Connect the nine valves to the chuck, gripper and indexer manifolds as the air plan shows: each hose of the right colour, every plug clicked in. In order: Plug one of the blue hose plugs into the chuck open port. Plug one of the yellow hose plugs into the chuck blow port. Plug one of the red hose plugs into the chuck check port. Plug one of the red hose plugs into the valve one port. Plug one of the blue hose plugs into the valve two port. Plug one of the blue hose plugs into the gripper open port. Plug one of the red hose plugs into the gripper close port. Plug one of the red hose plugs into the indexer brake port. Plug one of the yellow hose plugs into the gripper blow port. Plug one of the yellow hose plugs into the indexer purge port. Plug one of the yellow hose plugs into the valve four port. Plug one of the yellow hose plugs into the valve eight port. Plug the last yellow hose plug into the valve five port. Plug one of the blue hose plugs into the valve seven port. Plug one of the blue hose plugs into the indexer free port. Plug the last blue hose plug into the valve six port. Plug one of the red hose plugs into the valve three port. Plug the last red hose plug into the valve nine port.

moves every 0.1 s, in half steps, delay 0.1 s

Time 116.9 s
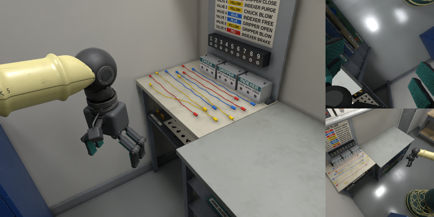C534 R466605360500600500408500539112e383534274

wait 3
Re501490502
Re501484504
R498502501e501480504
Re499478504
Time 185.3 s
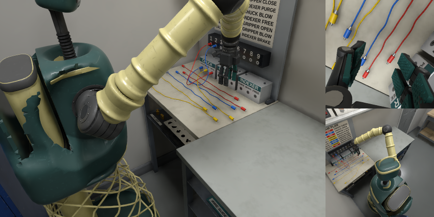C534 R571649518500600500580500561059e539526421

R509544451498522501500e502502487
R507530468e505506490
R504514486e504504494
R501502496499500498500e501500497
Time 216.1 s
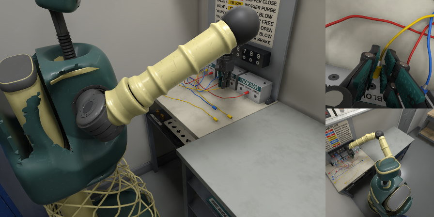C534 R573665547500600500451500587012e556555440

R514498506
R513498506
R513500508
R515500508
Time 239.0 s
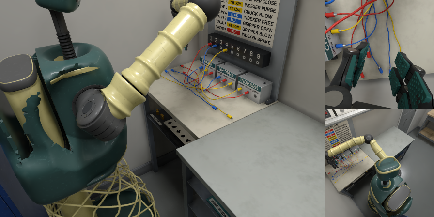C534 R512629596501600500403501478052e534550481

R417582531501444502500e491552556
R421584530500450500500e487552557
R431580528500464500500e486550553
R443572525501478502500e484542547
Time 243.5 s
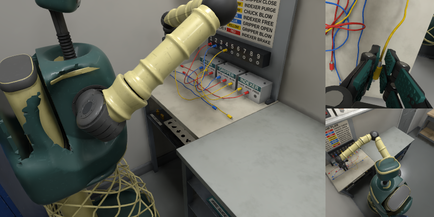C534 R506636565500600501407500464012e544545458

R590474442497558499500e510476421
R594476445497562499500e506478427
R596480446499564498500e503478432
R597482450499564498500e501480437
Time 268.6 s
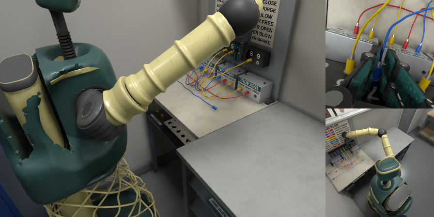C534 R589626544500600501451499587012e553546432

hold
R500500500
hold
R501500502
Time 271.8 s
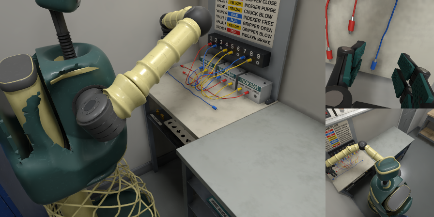C534 R499653612500600499413499451058e529567499

R486532528
R495516512
R499504503502500499500
hold
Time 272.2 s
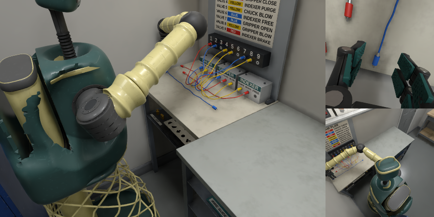C534 R496657616500600500413500451058e527571503

R502498499
hold
hold
R500518500500502500466
R501536502500504500500
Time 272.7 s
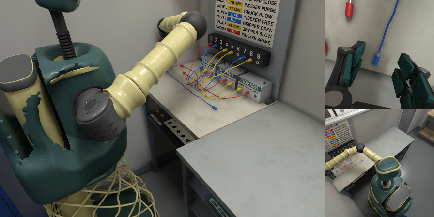C534 R497657616500600500413500451058e527570503

R501546504
R499546504500504500500e503530510
R496540508e499528511
R493534511
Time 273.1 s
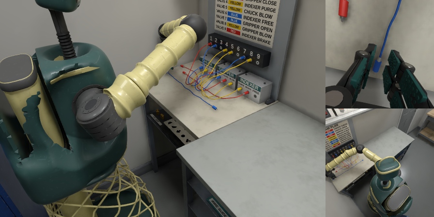C534 R497666616500600500412500453024e527575505

R494526508
R495524504
R500516500
R502510499
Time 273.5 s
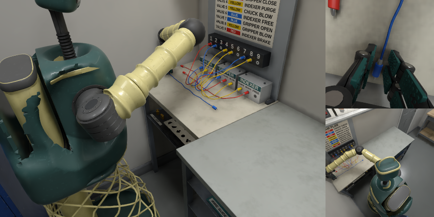C534 R496673618500600500411500454024e526579507

hold
R500504500500500500476
hold
hold
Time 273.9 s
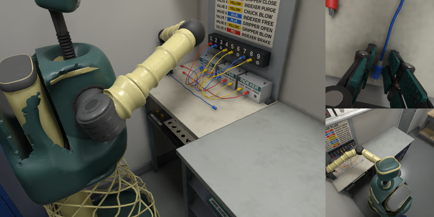C534 R496673618500600500411500454024e526579507

hold
hold
hold
R500492500
R499478498
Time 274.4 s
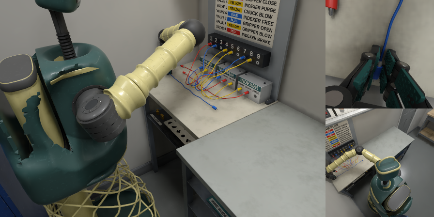C534 R496673618500600500411500454012e526579508

R496460489500504500500e506476486
R490448476500510500500e510466478
R482438457500518500500e512446465
R472432440500526500500e512430452
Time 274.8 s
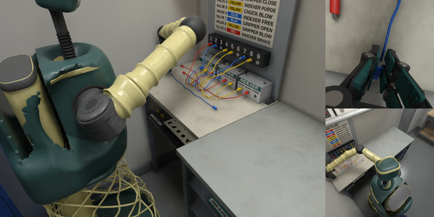C534 R495666615500600500410500457012e527574505

R471430423500532500500
R471434415499536503500
R473438410499538503500e512424433
R476442405497542503500e509426430
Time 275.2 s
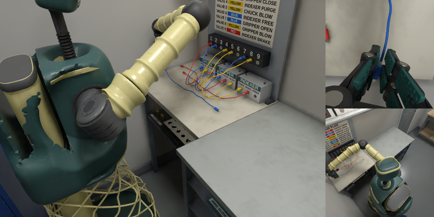C534 R489652600501600502402501478012e529557492

R481444403497544503500e505426425
R485448400498546501500e501426420
R492454397498546501500e500430414
R498458396498548501500e498432410
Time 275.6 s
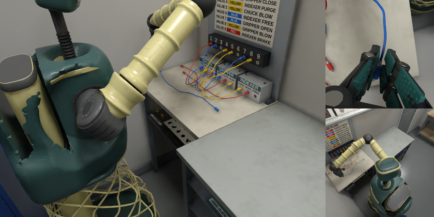C534 R485640579500600501401500511012e531540476

R506462393497548503500e499438406
R514466393499548503500e497442400
R523474394498546501500e498452396
R531480393498546501500e498458396
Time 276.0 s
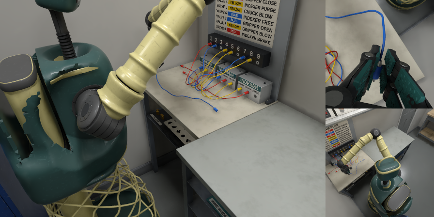C534 R486632557500600501410499544012e530526455

R542486396498544501500e502468394
R554494401498542501500e504476394
R565504408498540501500e505488399
R571510414498536501500e507496405
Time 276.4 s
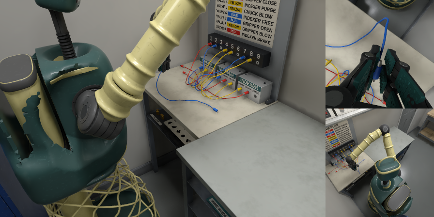C534 R494629534500600502429499571012e531519432

R578516422498532501500e512504412
R584522429498528501500e515512422
R591528437497518499500e522524430
R596532446e528532438
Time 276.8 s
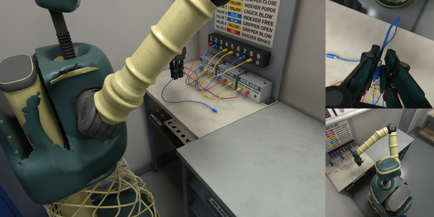C534 R513633516499600501450499586012e535522408

R599536454e529538447
R598538460e530540455
R601542468e531542465
R603544473e531542473
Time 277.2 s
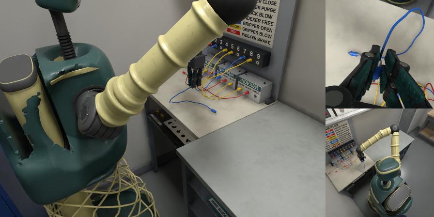C534 R534641506499600501451499587012e542531397

R603546481e530542482
R603546486e530542490
R604546490e531542498
R606548495e531542505
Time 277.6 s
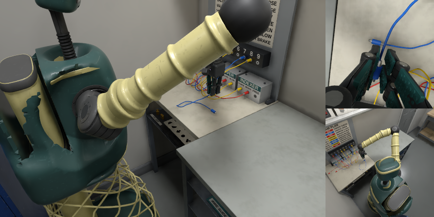C534 R553649502499600500451499587012e547538395

R606550502e530544514
R604546509e530544520
R593540514e527540525
R581534516e524534528
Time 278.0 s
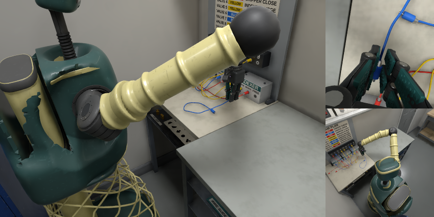C534 R578660503499600500451499587012e555550398

R562526516e519528525
R544518513
R529512512
R520506510
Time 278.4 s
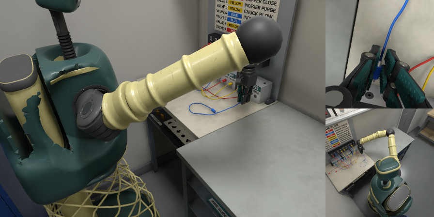C534 R589665505499600500451500587012e558554402

R511504507
hold
R500500500
hold
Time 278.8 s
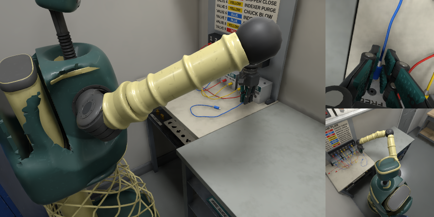C534 R592666507500600500451500587012e559555404

hold
R509500510
R517500520
R519500519
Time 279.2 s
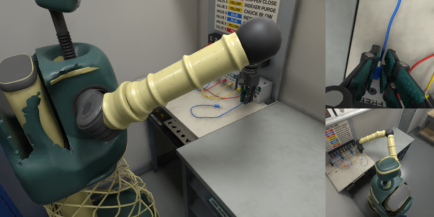C534 R593666508500600500451500587012e559555406

R516498512500502500500
R513496508
R513498508
R511500509e506510504
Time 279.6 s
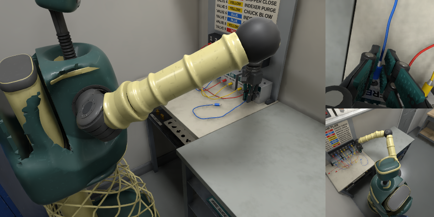C534 R596666510500600500452500588012e559556408

R513500508
R516498510
R518498509
hold
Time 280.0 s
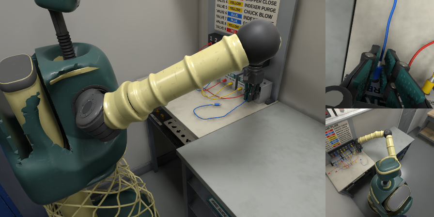C534 R598666511499600499452500587012e560558410

hold
hold
R503498501
R497500499
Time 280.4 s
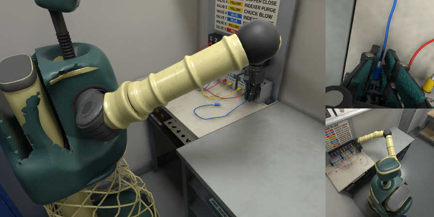C534 R599666512499600500452500587012e561558410

hold
R497498499
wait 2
R498498501500500500512
R500500500
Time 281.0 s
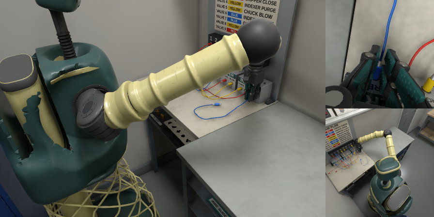C534 R599666512500600500452500587012e560557410

hold
hold
hold
hold
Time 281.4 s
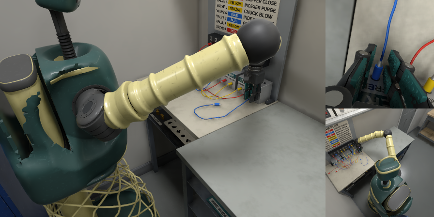C534 R599666512500600500452500587024e560557410

R499498503
hold
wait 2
R500488500
R499474498
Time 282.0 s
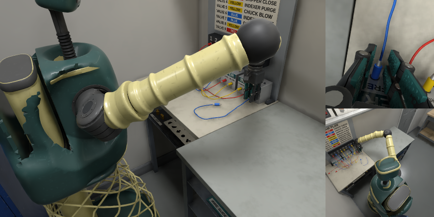C534 R599666512500600500452500587024e560557410

R496458499
R487452498e489482485
R467458494500502500500e487478479
R442474489500508500514e484472478
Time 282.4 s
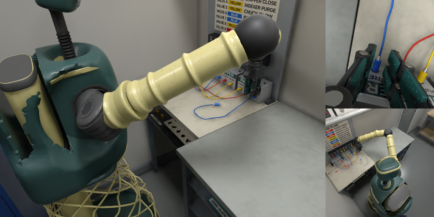C534 R598658512500600500452500587024e558554408

R417494491500524500500e479464486
R401512492500542500529e476460497
R394520496498554501500e472454511
R396518504499556503505
